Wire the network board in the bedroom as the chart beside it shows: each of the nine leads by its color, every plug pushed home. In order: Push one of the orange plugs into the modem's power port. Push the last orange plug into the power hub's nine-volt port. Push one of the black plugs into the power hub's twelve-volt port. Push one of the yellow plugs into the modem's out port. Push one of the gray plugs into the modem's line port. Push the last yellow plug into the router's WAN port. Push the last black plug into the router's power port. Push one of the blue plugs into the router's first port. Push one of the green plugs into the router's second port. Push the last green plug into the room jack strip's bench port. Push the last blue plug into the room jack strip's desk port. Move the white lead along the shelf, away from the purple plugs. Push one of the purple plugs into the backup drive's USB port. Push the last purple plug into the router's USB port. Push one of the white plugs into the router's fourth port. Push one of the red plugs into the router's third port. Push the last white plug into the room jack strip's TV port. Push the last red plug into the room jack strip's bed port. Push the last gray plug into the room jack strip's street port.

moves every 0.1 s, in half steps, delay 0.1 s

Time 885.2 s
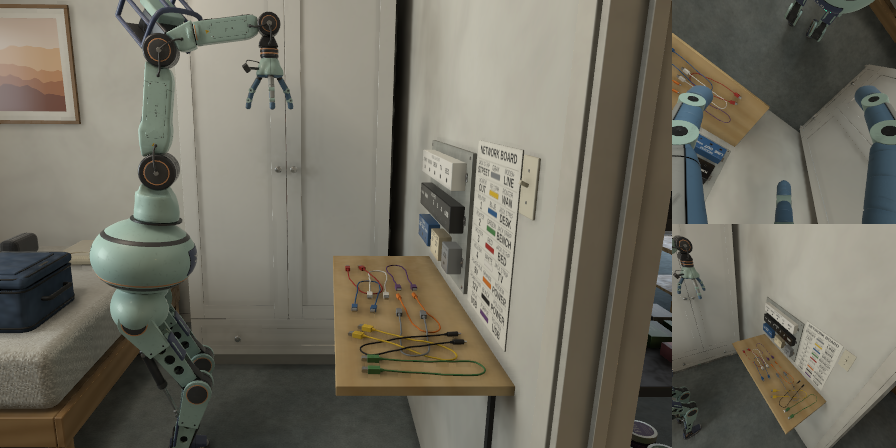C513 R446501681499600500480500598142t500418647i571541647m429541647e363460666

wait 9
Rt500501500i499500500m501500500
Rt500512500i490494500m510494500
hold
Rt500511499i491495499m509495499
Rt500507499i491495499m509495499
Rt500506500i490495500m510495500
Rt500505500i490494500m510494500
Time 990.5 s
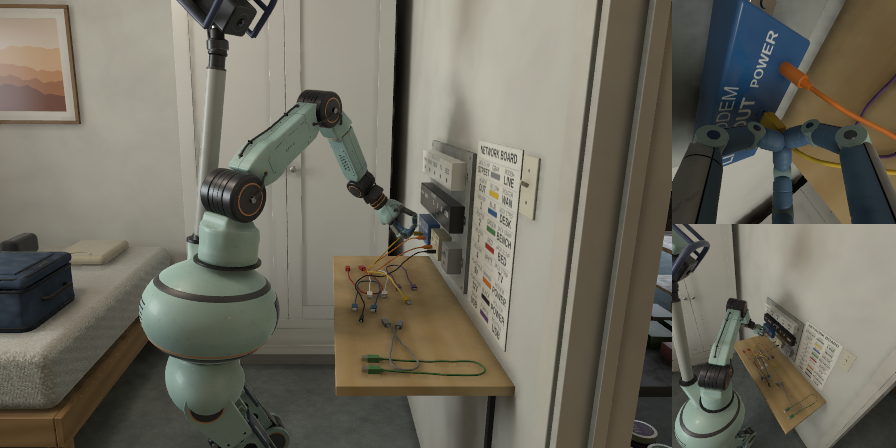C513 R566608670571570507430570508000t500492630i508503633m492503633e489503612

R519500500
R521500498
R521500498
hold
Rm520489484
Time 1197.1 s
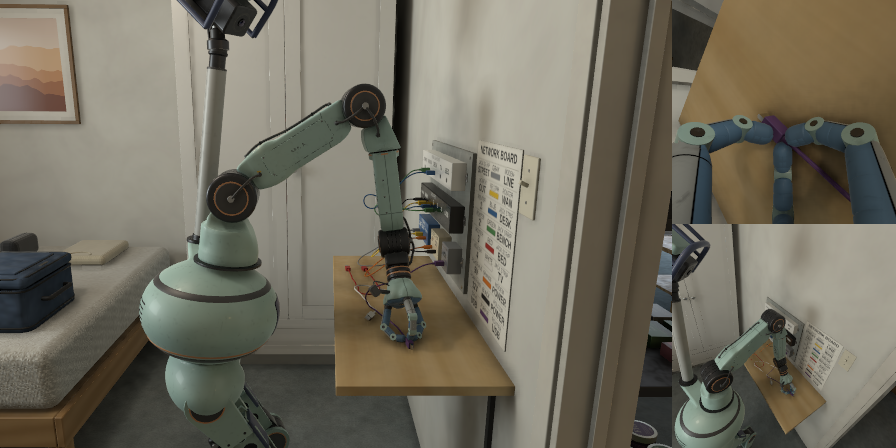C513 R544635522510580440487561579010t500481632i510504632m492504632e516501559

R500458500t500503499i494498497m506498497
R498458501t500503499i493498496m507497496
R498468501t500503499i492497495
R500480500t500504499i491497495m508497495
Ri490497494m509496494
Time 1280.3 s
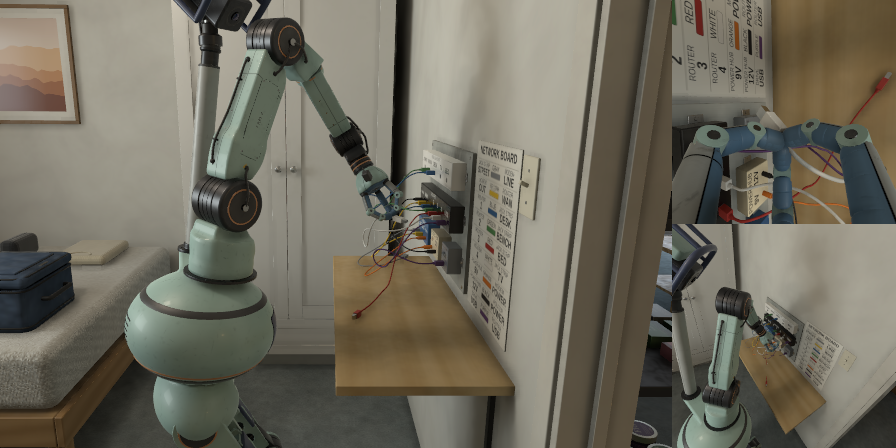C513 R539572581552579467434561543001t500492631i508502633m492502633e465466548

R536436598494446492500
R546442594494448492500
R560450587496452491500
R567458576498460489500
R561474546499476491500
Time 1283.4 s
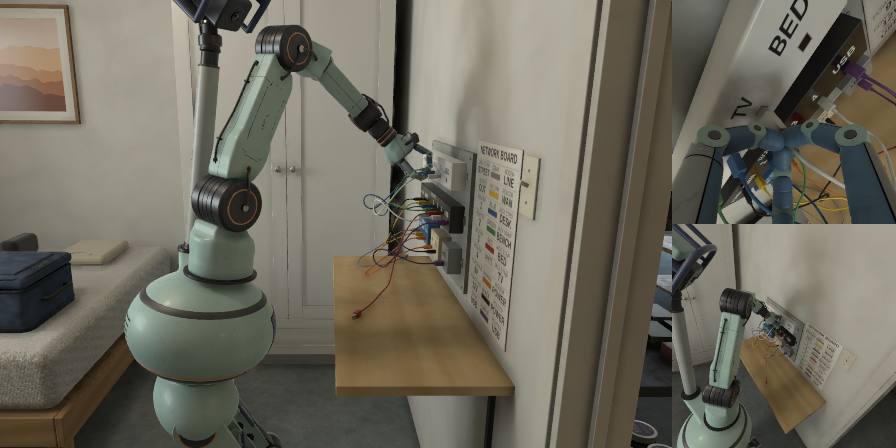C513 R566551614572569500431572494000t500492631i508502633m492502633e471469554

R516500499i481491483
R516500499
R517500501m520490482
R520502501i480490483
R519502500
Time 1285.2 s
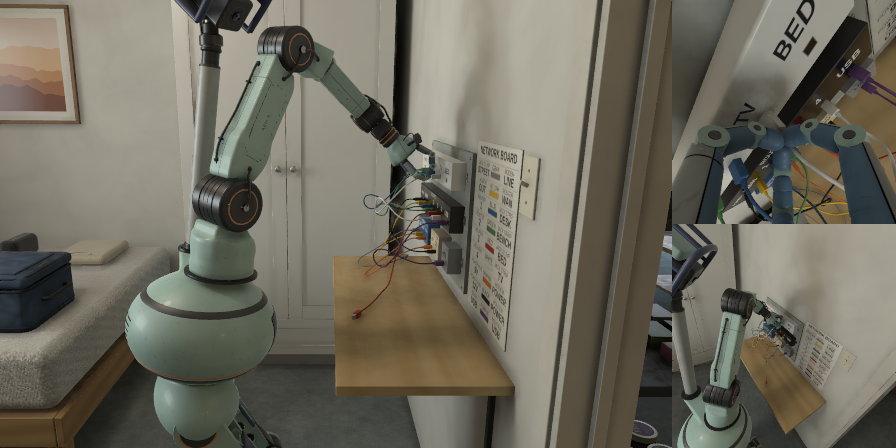C513 R568552614572569499431572494000t500492632i508502634m493502634e471470554

hold
Rt500512491
Rt500506494i487496488m513495488
Rt500495499i501503496m499503496
Rt500486502i511509499m489509499
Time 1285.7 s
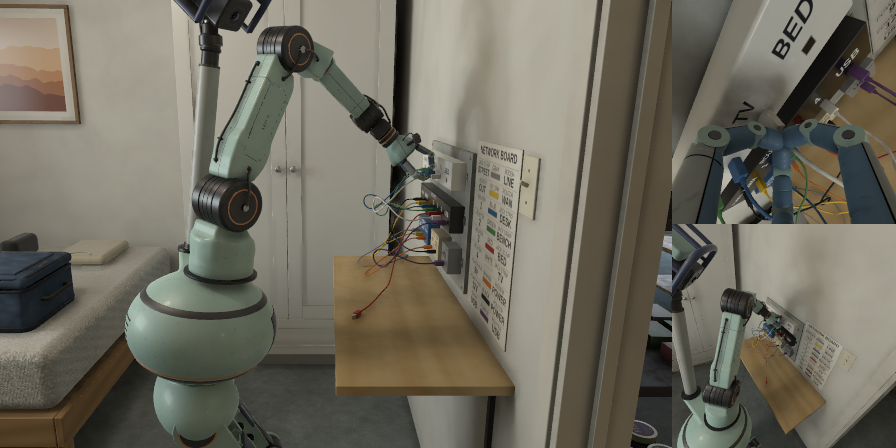C513 R567552614572569499431572494000t500492632i507501633m493501633e471470554

Ri512511500m487510500
Rt500491501i512510501m487510501
Ri505504501m494504501
hold
Rm501499501
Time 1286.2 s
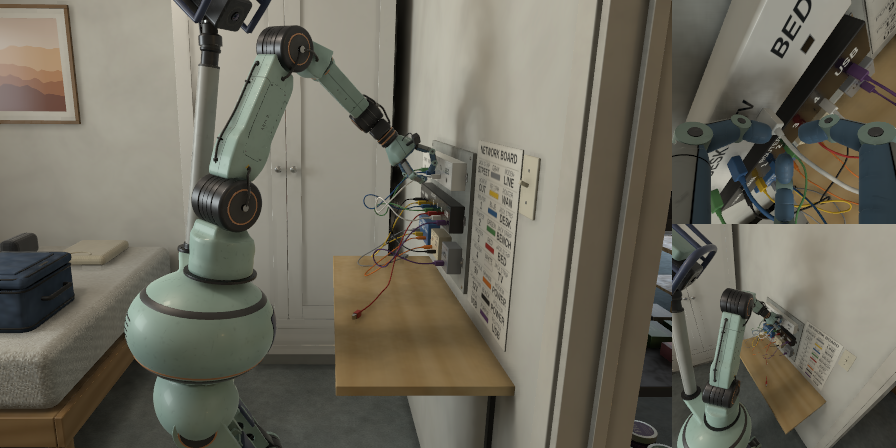C513 R567552614572569499431572494029t500478632i520512632m480512632e471470554

Ri499499500
R496498501
R478486500
R457470497500502500500
R433462479501512502500
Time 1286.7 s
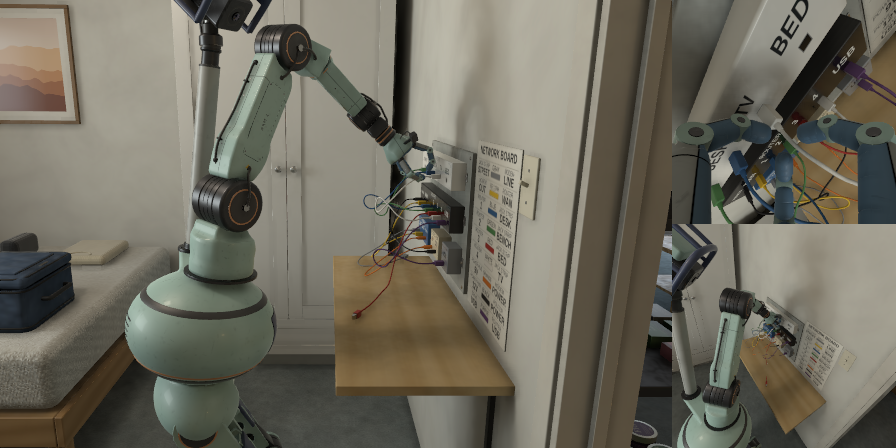C513 R564550614572569499431572494028t500478632i519511632m481511633e470469554

R417466461505522504500
R415490441506536506500
R419520429507548507500
R430550431507554510500
R439572440505556511500
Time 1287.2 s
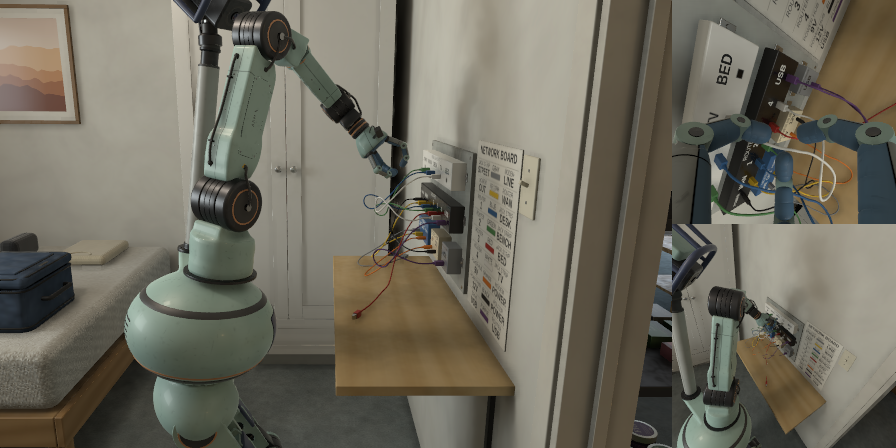C513 R542547600567572483430569519028t500478632i519511632m481511633e460464544

R446590444505558511500
R452600450504556509500
R460604454503556508500
R464606457502556506500
R469608456502556506500
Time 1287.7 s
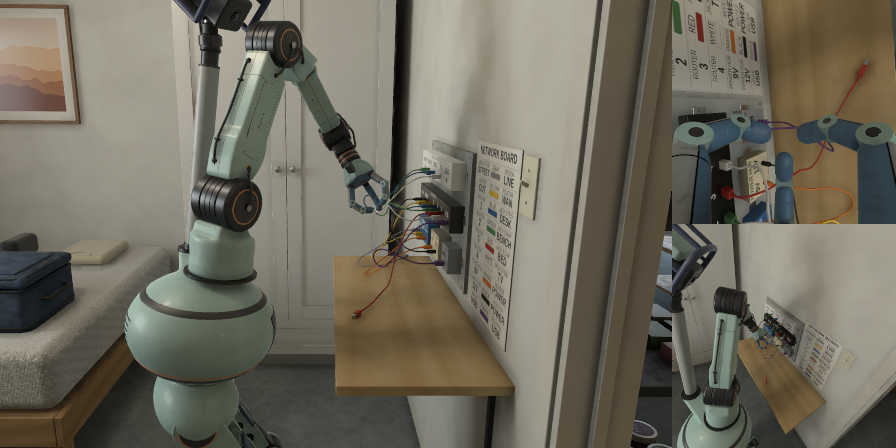C513 R528573585545577456445563555028t500478632i519511632m481511633e465467553

R471606457502556506500
R474608457502556503500
R477610458501558502500
R483610461501560502500
R488610464500562500500
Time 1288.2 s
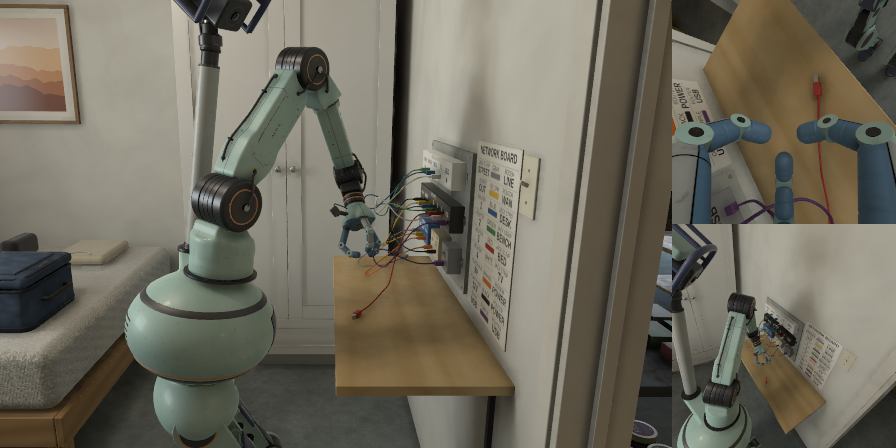C513 R520602573515579440480562576028t500478632i519511632m481511633e480479568

R497602473502558499500
R501590480502554499500
R504568488502542499500
R504546495502528499500
R502522499502514499500
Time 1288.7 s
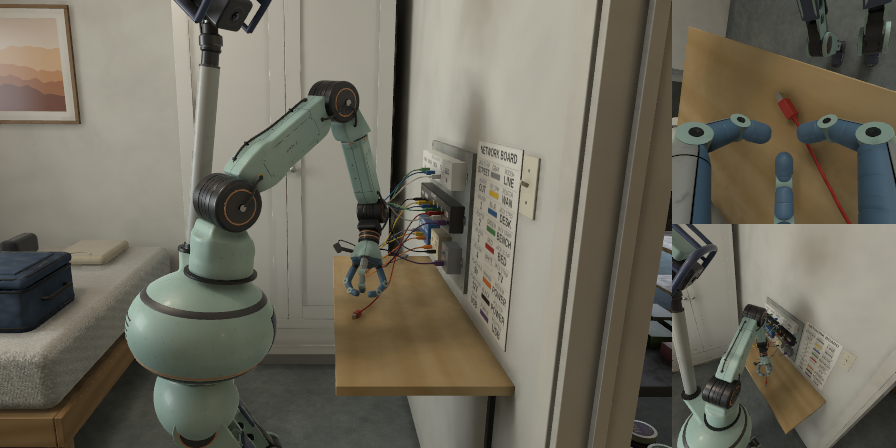C513 R519626567486578440518562576028t500478632i519511632m481511633e499498575

hold
R500500500
hold
R501502497
R496508486499498503500
R492518474498496504500
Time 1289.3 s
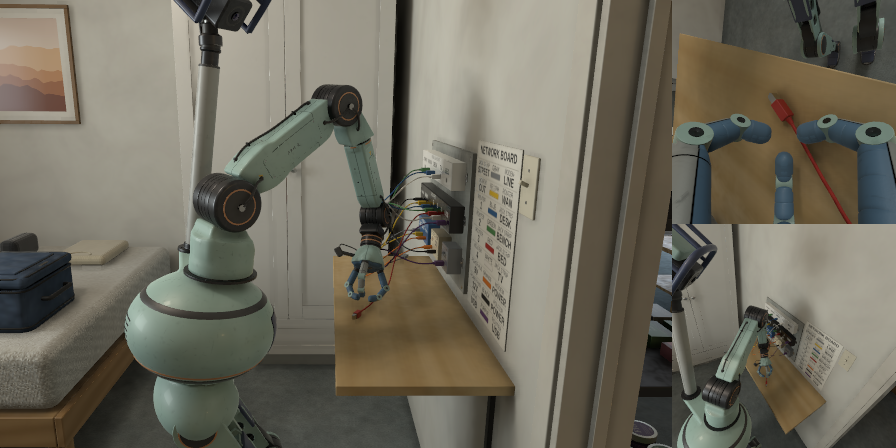C513 R519628567484579441521561576028t500478632i519511632m481511633e501501575

R492528474
R494534480
R498528489
R498520494
R499510498
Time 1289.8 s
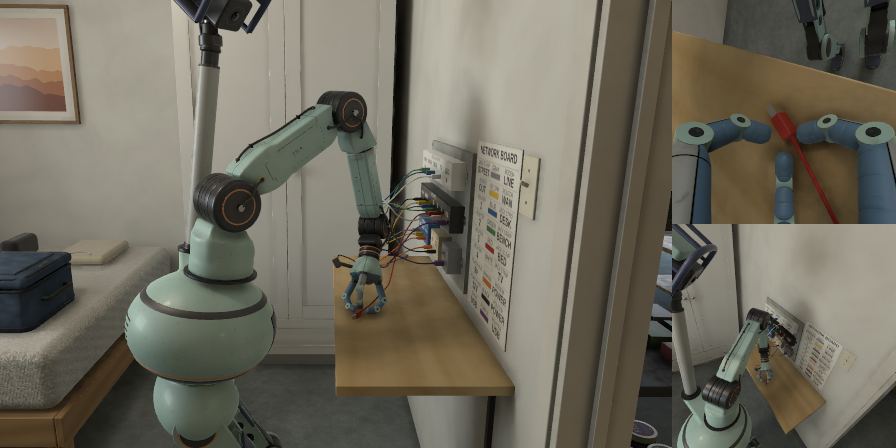C513 R517634562484578439519563576028t500478632i519511632m481511633e504505576

hold
Rm500502500
Ri501502501m500503500
Rm500503501
Rt500505500i496499501m504500501
R499508498
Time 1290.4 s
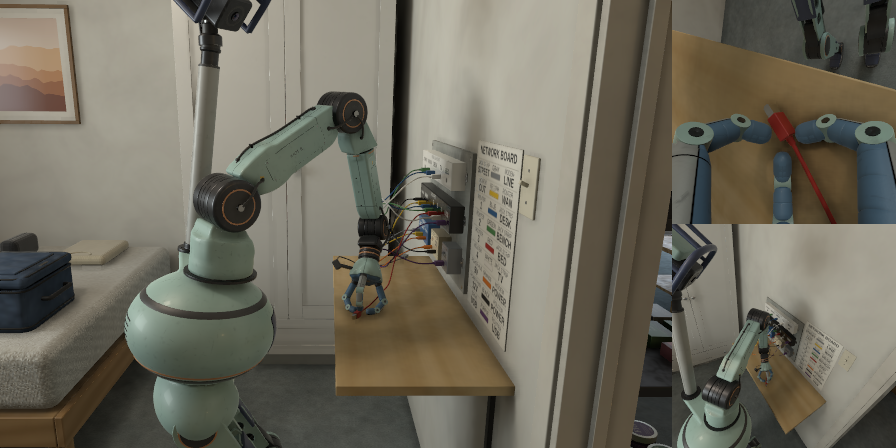C513 R517635562484579440519562576026t500478632i519510632m481509632e504505576

R497508499m504499500
R498508501t500504500i495499500m505500500
R498510501t500499500i495499500m505500500
R499510503i495499500m505500500
R499512503i499502500m505500500
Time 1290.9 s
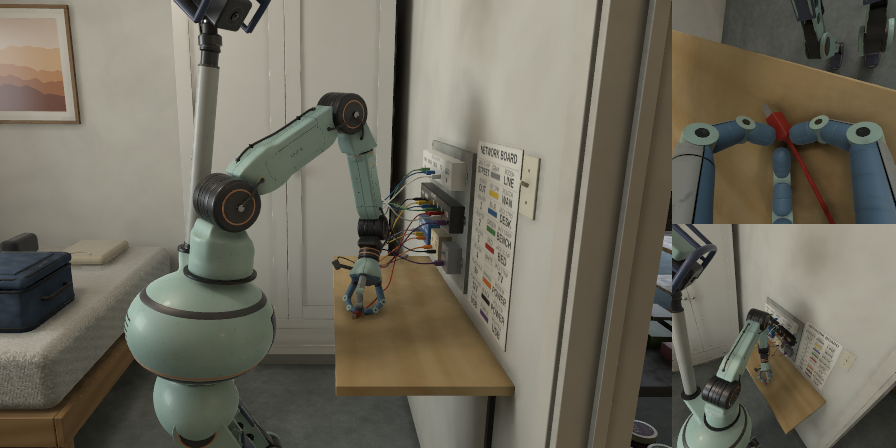C513 R517635562484578440519562576016t500482632i514506633m486505632e504505576

Rm505500501
R500510500m505501501
Rt500500501m505501501
R500508500m505500501
R500504500m505500501
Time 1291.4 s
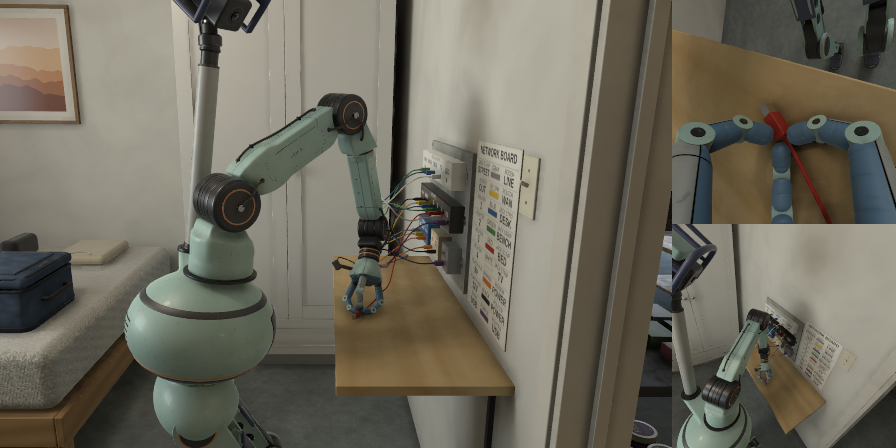C513 R517636562484578440519562576013t500480632i514504632m491502632e504506576

R500498500t500501500i498503500m502502499
R500484500t500505498i494500498m505499496
R500468500i494499498m505498496
R500458500t500505498i494498497m505497496
R500458500t500503499i494498497m506498496
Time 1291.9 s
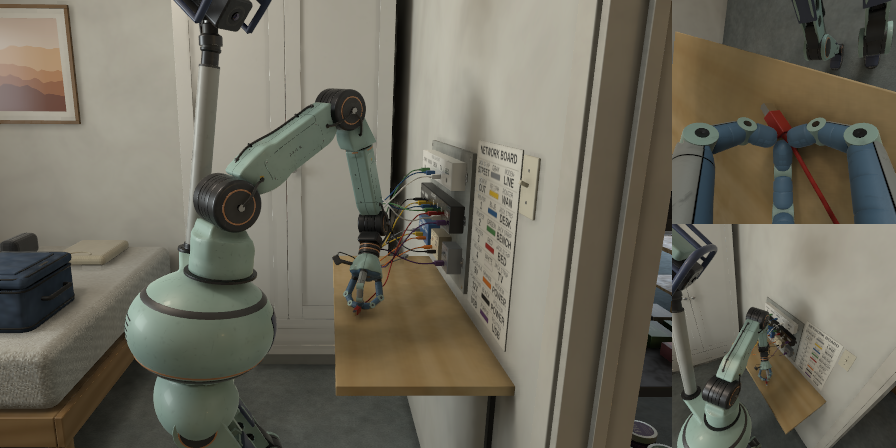C513 R517631562484578440519562576007t500484631i512505631m494502632e503503575

R500468500t500503499i493497496m507497495
R500480500t500503499i492497496m508497495
R500490500t500504499i491496495m509496494
Rt500504498i490496494m510496493
Rt500505498i489495493m511496492
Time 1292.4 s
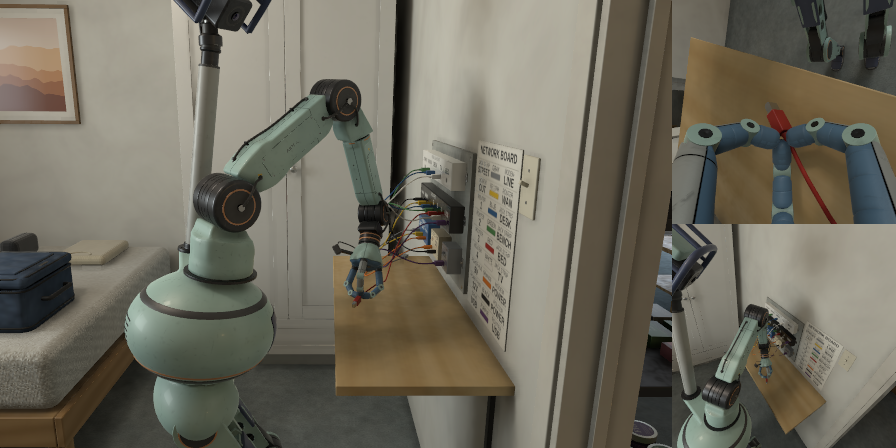C513 R517625562484578440519562576005t500487630i511505632m494501633e500498573

Rm512495491
Rt500505498i488495492m513496490
Ri487495492m514495490
Rt500506497i487494491m515495489
Rt500507496i486494490m516494488
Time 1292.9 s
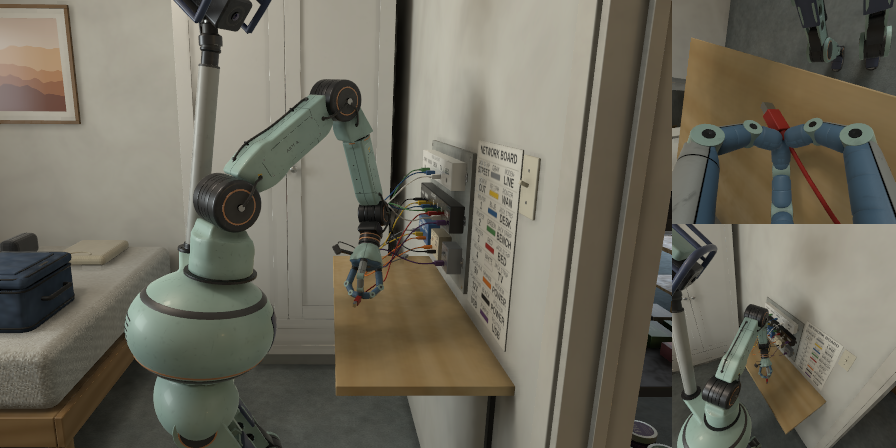C513 R517625562484578440519563576003t500489630i510503632m494500633e500498573

Ri485494489m517494487
Rt500508495i484493488m518493486
Rt500509494i483493487m518493485
R498500501m519492484
R487488513t500510493i482492486m520492483
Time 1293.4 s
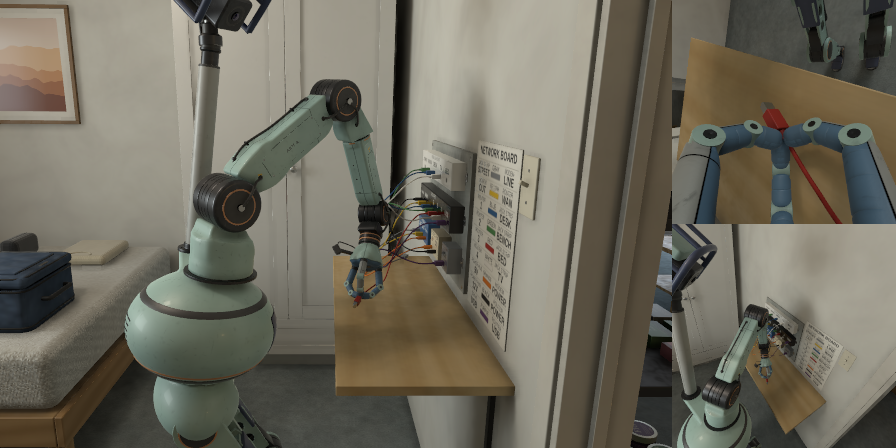C513 R517625562484578440519563576002t500489631i510503632m494500633e500498573

R471474529t500511492i481492485m521492482
R464450543505492497500
R468430553512482492500
R492424549521470488500i480492484
R518426538531458485500m521491481
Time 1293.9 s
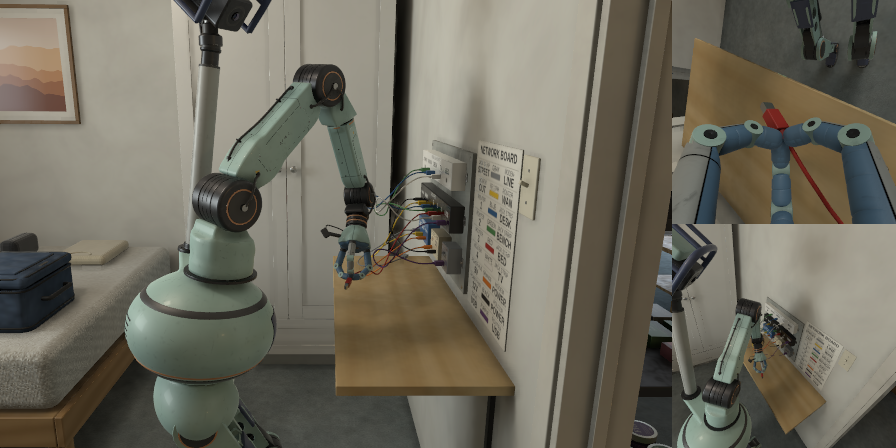C513 R511613573493582443514557581002t500489632i510503633m494500634e490489573

R534434530535452484500
R538440528535452484500
R536440529536452481500
R536438529536450478500t500512492
R534438526536452478500
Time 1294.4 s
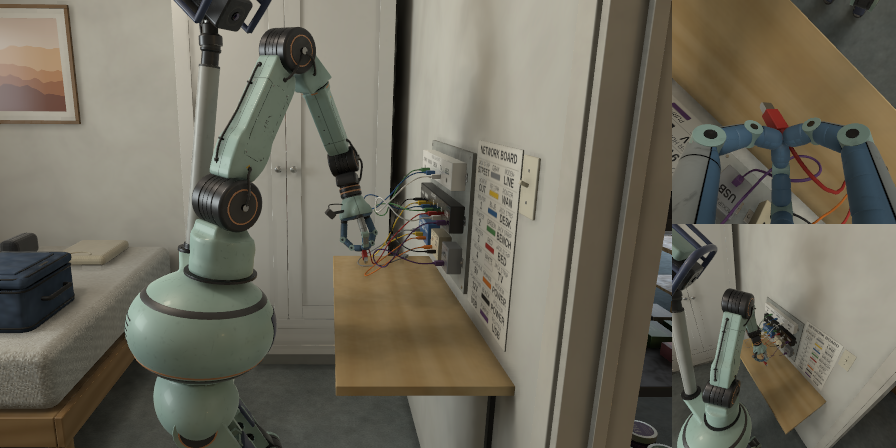C513 R521596582526594477481528594002t500489632i510502633m494500634e472470555

R533438524536452478500
R534436523538452477500i480491483
R536438522538456475500m522491480
R532450515531468477500
R520470508519482485500t500512491
